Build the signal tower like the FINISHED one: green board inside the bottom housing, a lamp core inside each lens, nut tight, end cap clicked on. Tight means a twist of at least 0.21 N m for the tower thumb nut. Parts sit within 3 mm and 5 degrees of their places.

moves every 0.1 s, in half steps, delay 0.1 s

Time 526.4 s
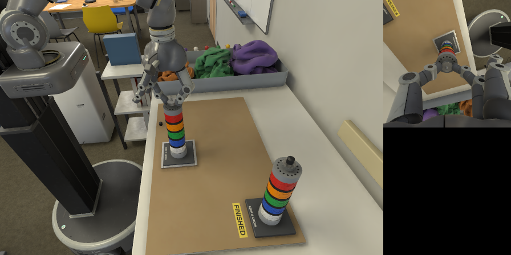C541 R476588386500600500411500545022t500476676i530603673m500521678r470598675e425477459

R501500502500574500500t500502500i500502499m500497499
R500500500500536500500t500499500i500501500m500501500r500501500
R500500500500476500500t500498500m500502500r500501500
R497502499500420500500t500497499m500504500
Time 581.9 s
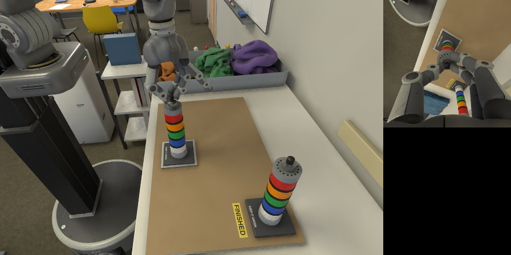C541 R477585385500600500588500547011t500482675i530513676m500516678r470606671e403459419

R501496502r500494503
hold
R501494502r500496502
Rr500495502
hold
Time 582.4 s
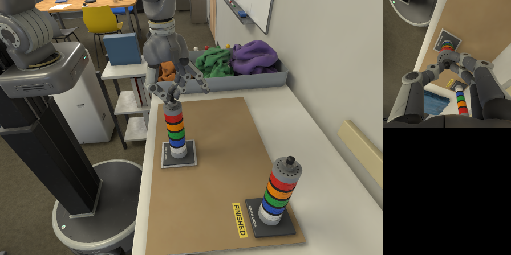C541 R477584386500600500588500547010t500482675i530513676m500516678r470600674e403459419

Rm500494498r500496502
R500500500r500497501
Rt500504498m500495498r500498501
Rt500501500m500499500r500500499
Rt500499500i500501500m500501500r500502499
Rt500498500i500503500m500502500
Rt500497500i500504500m500504500
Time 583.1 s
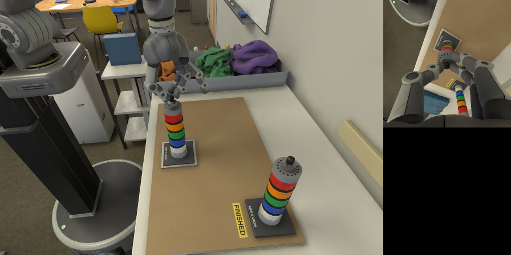C541 R477584386500600500588500547012t500481676i530513676m500517678r470597675e403459419

Rt500495500i500505500m500505500
Rt500493500i500508501m500507500r500513493
Ri500507502r500520488
Ri500506502r500520488
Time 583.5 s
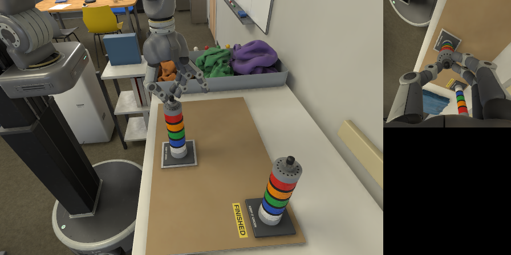C541 R477584386500600500588500547024t500476676i530521677m500523678r470607670e403459419

Rr500515489
R500496500t500496500i500505500m500504500r500510492
R500478500t500488500i500513500m500512500
R500458500t500484500i500517500m500516500r500503497
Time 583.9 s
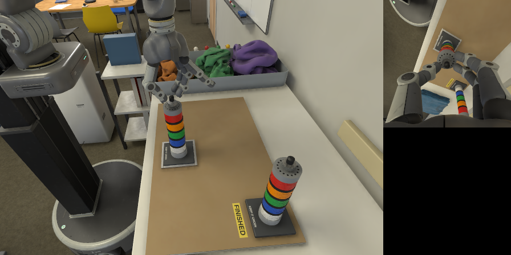C541 R477583386500600500588500547030t500473676i530525678m500526678r470619662e403459419

R494444500t500486500r500505496
R485440499
R462442494
R438446491r500505496
